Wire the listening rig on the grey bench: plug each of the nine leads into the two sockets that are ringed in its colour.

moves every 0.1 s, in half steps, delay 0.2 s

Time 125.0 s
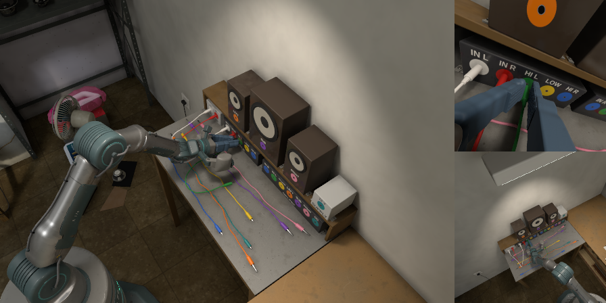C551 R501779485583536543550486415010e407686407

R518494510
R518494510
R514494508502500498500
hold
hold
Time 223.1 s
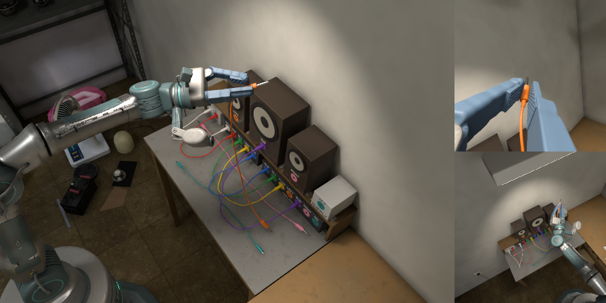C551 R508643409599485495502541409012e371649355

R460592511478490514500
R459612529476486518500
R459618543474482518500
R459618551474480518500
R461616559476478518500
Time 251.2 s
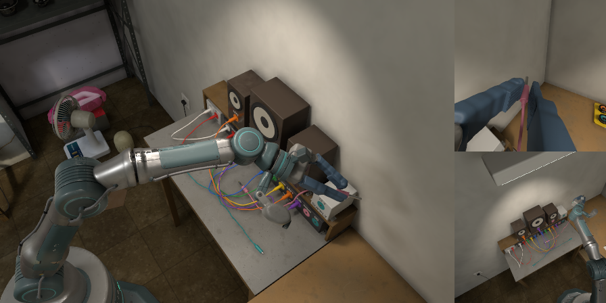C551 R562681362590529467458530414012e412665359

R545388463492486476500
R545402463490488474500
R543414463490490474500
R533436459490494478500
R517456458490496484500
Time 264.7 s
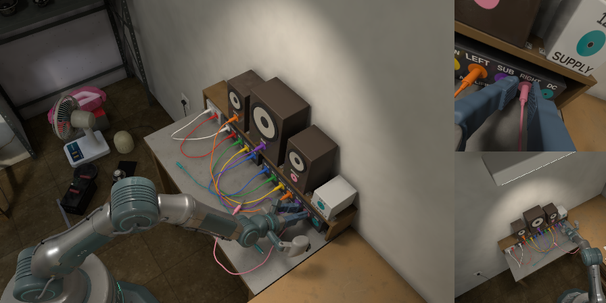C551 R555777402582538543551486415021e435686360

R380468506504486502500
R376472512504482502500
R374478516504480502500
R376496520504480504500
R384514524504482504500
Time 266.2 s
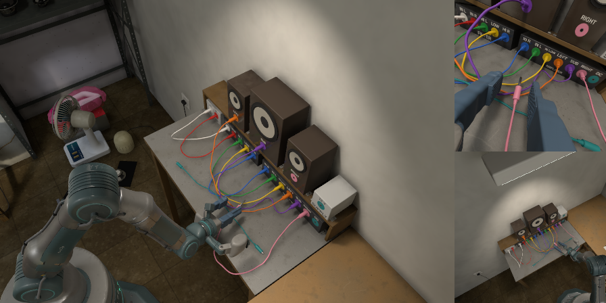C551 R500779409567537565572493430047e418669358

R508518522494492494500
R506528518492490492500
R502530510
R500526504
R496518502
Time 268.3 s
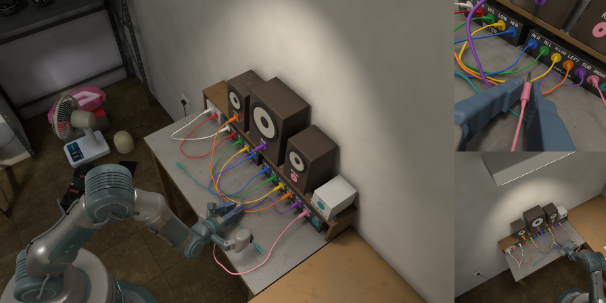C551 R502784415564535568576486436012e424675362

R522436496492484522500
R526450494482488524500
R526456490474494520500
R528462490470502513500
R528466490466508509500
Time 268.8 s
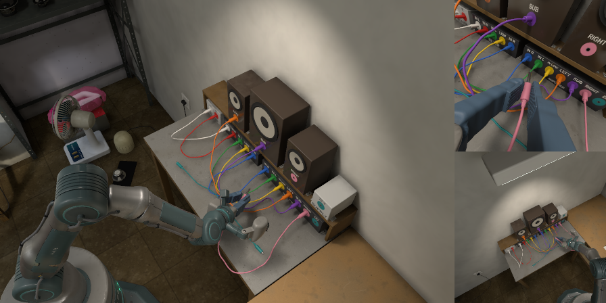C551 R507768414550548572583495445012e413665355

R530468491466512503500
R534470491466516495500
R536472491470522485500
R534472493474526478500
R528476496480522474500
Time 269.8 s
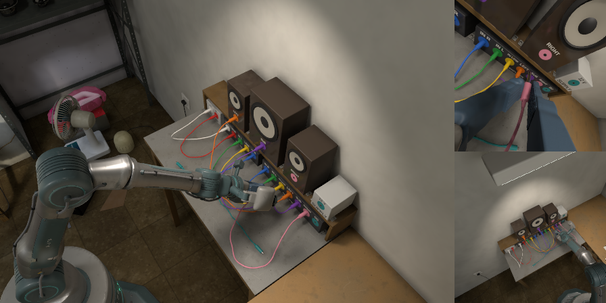C551 R525754411576560525558455432012e403661363

R536492515502506480500
R528496514502502490500
R514496508
hold
hold
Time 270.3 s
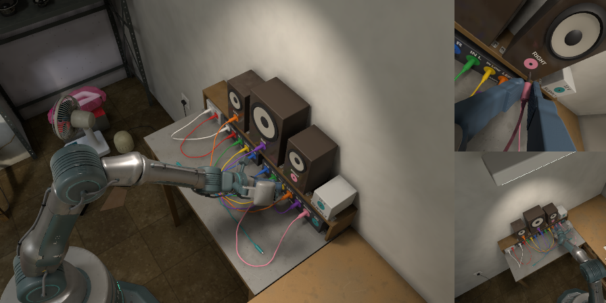C551 R534752414587546519545445429012e408665368

R498498498
hold
hold
hold
R498498496
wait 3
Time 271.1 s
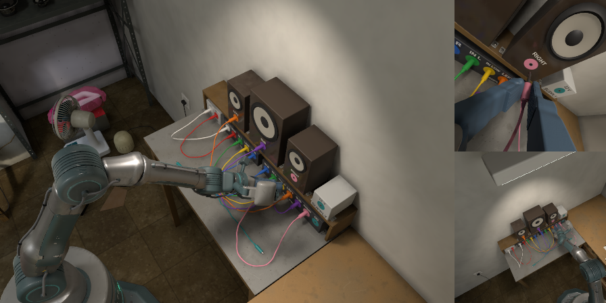C551 R534752413587546519545445429012e409665368

R506496504
R514494508
R518496512500500502500
R518500510
R514502508
R510504506
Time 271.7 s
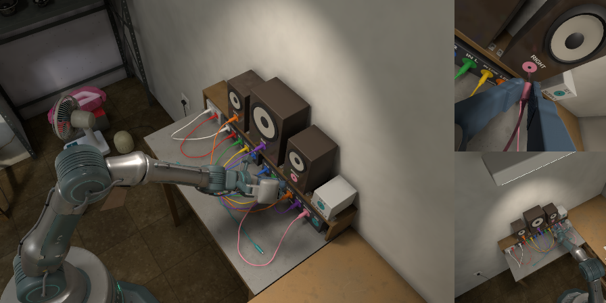C551 R537752415586546519545445429012e410667369

R510502506
R508502506
R508500506
R508494506
R506496504
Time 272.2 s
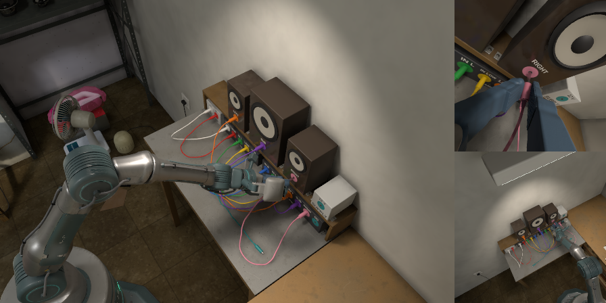C551 R541754417586547519545446429012e414669371

hold
hold
hold
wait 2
R496494500
hold
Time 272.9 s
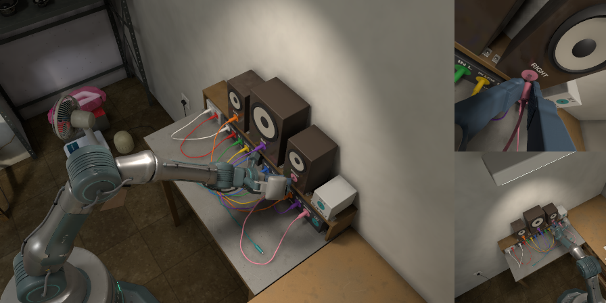C551 R542753418586547519545446429012e414670371

hold
R504496504500500498500
R508494508
R512496508
R514496510
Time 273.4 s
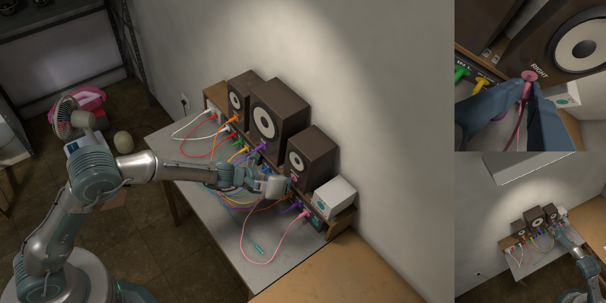C551 R543753419586547519545445429012e415670372

R516496512
R512496510
R512494510
hold
hold
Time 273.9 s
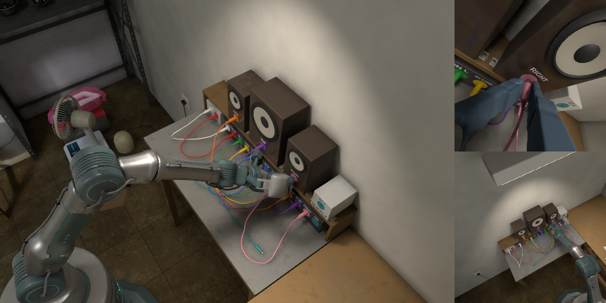C551 R545753420586547519545445430012e416672373

hold
R508494506
hold
R506494506
R500494504
R496494500500500498510
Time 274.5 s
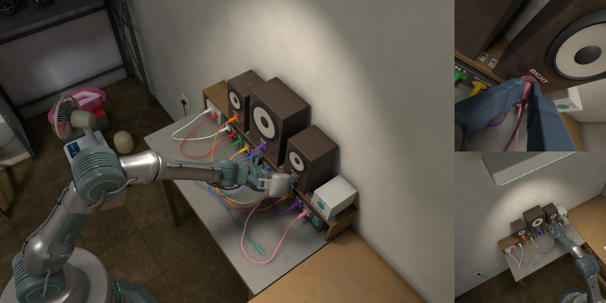C551 R545753420586547519545445430012e417672373

R496494500500500500507
hold
hold
hold
R492498496
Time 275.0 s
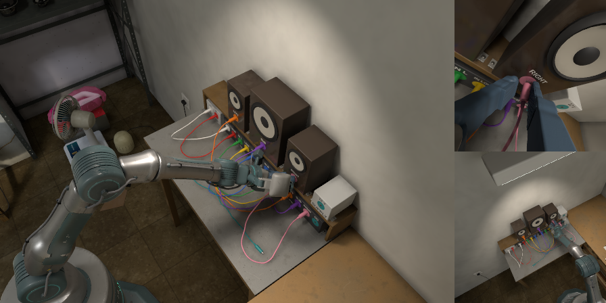C551 R545753420586547519545445430021e416672373

R488498494
R490498494
hold
hold
R496498498500500500481
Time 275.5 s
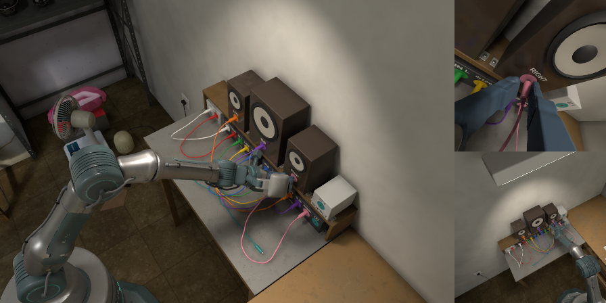C551 R544753420586547519545445430019e415671372

hold
hold
hold
hold
hold
R504498502
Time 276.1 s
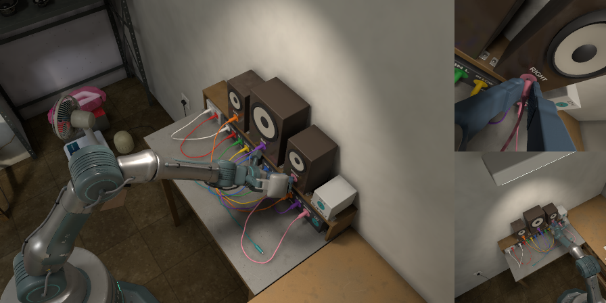C551 R544753419586547518545445429012e415671372

R510498506
R514500510
R518500512
R514500510
R512500508
hold
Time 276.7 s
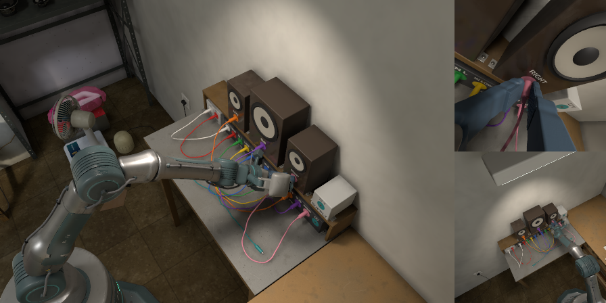C551 R545753420586547518545445429012e417672373

hold
R514498508
R516498510
hold
R514498510
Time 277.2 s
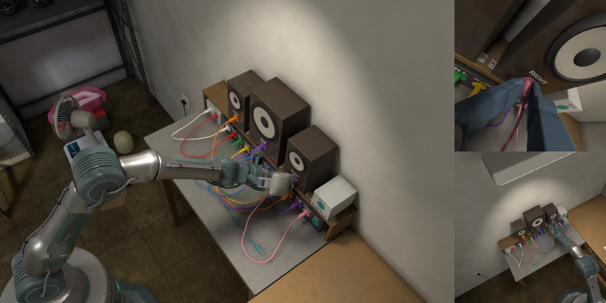C551 R545753421586548518545445430012e417673373

R506496504
R498496500502500498510
R498494500502500498509
R498494500
hold
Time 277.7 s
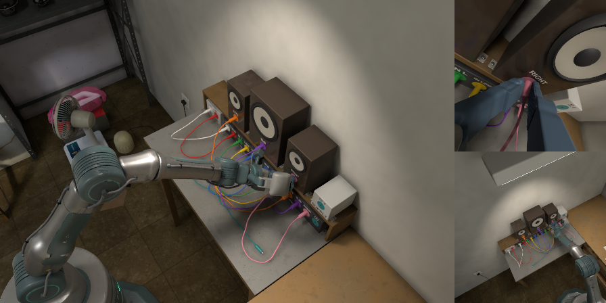C551 R545753421586548518545445429013e417672373

hold
hold
R484488494
R470478485
R445464465504510500500
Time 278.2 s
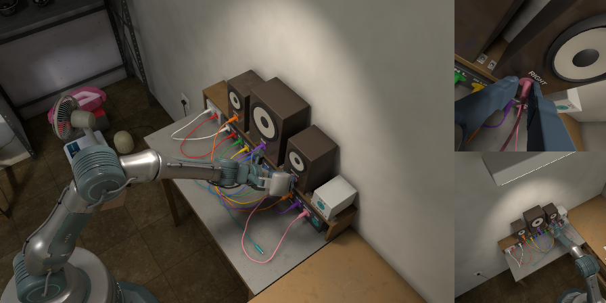C551 R546753421586547518545445429021e416672373

R425462445508522500526
R415466431512538500500
R417478421516552500500
R425492423516558498500
R433500427516560496500
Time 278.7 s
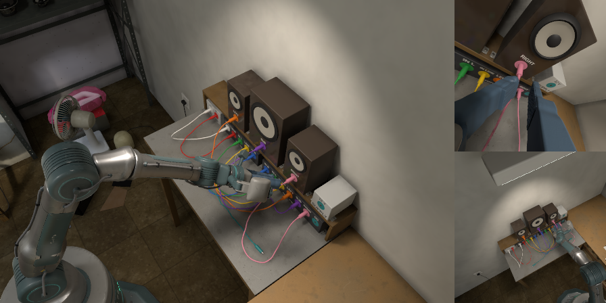C551 R530745410589546508533450420025e403662368

R443506433516560494500
R451510437516560492500
R459520445516560490500
R465528449514560488500
R473538456510560486500
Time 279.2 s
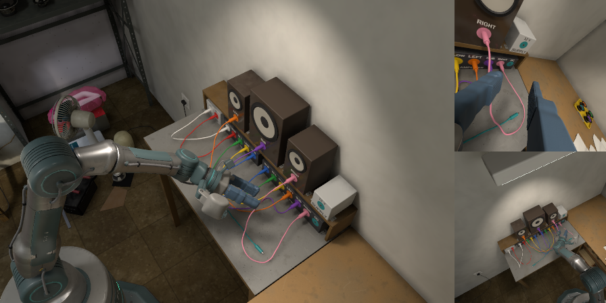C551 R514745392584543468484464408047e396659370

R481548462508560486500
R491564470508560484500
R500578476506558484500
R510592482504542488500
R516596486502526492500
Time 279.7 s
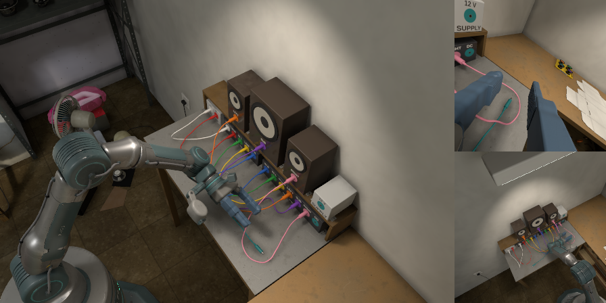C551 R508757381562539432433480428047e409670382

R514574488
R508546490
R502518494
R500502498500500500500
hold
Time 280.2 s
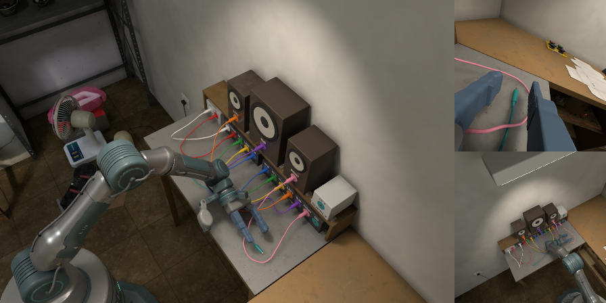C551 R511778378547537420418486445047e424688390

hold
R498498498
hold
R500498496
hold
hold
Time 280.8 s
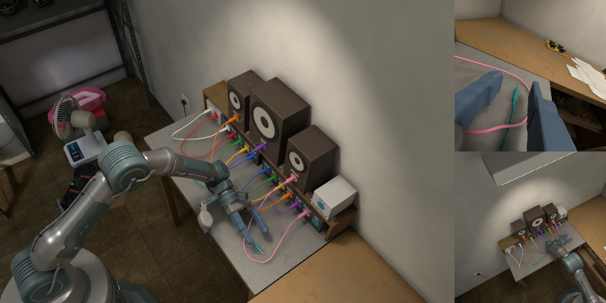C551 R511779378547537420418486445047e424689391

hold
R506504492500496500471
R516514486500490500500
R518524486502488500500
R514532490502486500500
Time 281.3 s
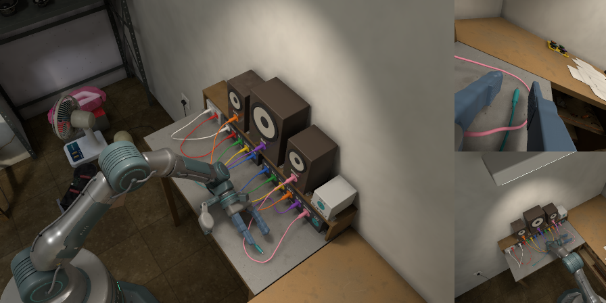C551 R513780376549537421419486443045e424689390

R508532492
R502528496
R502520500
R502512502
R500508500500498500500
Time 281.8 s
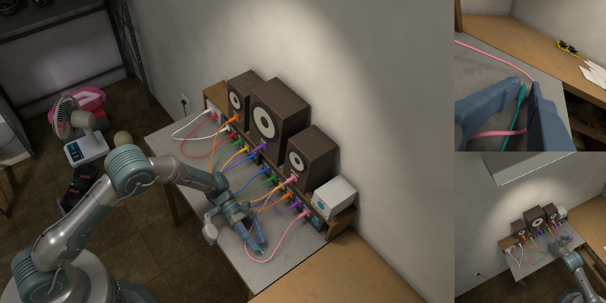C551 R516788375554537425423486438018e427691390

R500506500500498500483
R500506500500500502500
hold
R496504498
hold
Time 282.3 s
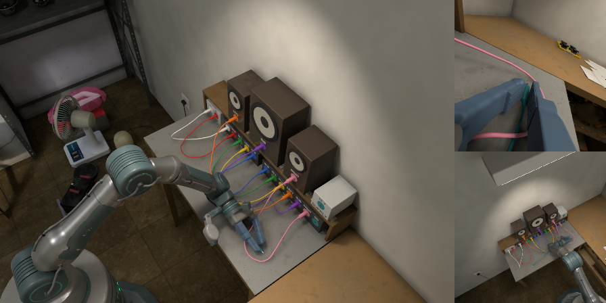C551 R516789375555537425423487437010e428693390

hold
R494490496502500500500
R494470492502500498500
R498430486504502492500
R502402480508504488500
R508382474512504486500
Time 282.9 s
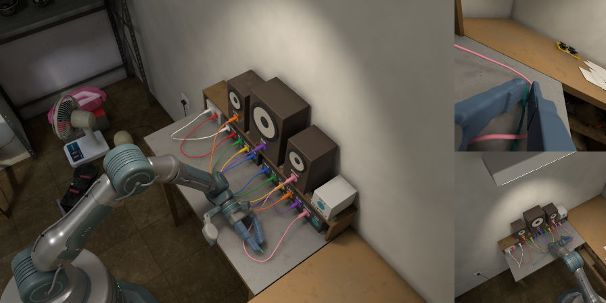C551 R516785374555537425423488437010e427691389

R517376468516504488500
R531378465520500490500
R541382463520496494500
R549386463522490496500
R557388465522484498500
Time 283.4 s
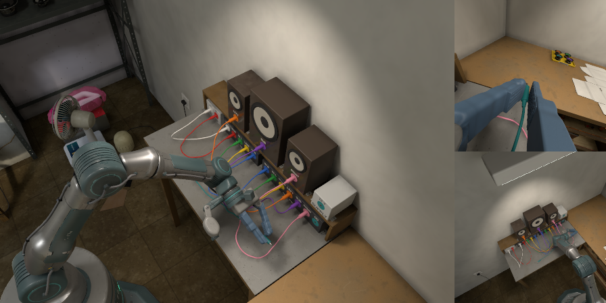C551 R521753367558542430422505438010e416673377

R565390467520478498500
R573394469516474496500
R578396471512470494500
R580396475508466490500
R584398475504466486500
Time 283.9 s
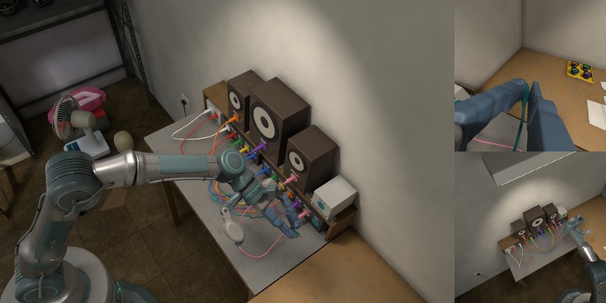C551 R537727359568551448432517428010e407663362

R586402475498466484500
R584414477494470482500
R578426477492474480500
R574438473492478480500
R565448469492482482500
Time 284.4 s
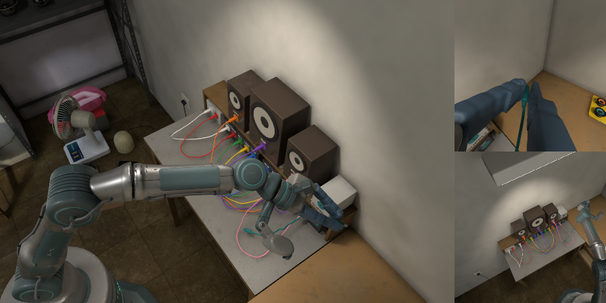C551 R562698351587542473461524411010e411663353

R535464467490486486500
R499480466490490494500
R456490481492490500500
R426500505492486504500
R413500533492484506500
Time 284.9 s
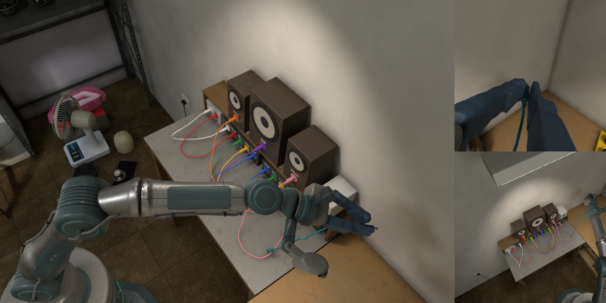C551 R571688342594530483477520405010e416666348

R417502553494486508500
R429506569498486506500
R437506579500486506500
R443504583500486506500
R449502587500486504500
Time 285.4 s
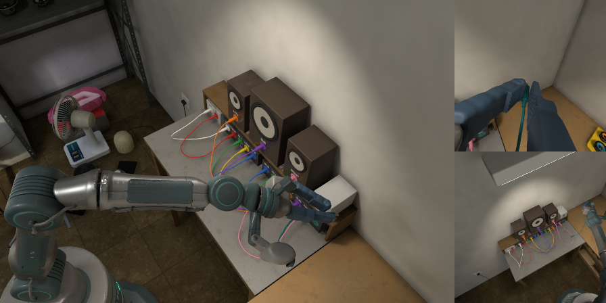C551 R552688352594532494489514402010e397656347

R458502591500484502500
R468502595500484502500
R488500598500484500500
R504498598500486498500
R514498596502486498500
